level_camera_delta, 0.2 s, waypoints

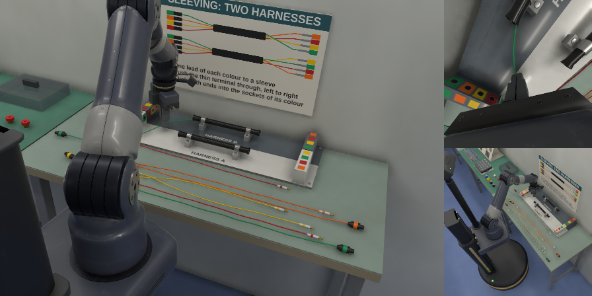R -144 660 1123, -1 100 -1, 52 0 -86, 0. Base. Camera 691, 3 55 83, 100 -6 0

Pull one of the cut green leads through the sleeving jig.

R501485516499524503499 B500500500
